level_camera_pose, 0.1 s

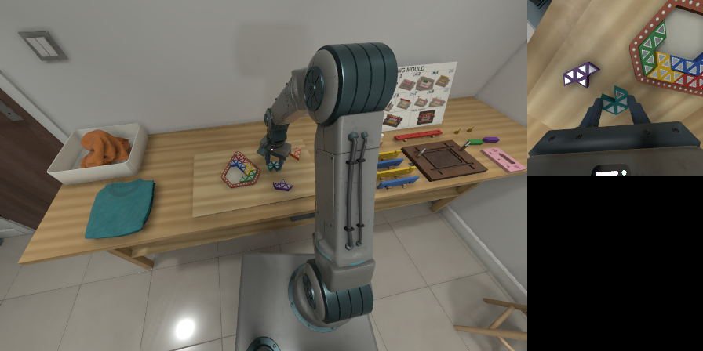R 43 586 514, -1 100 0, -86 0 50, 47. Camera 651, 0 79 61, 100 0 0
R511646379499600500414500550047

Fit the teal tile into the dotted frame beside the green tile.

R503645377500600500400500508042
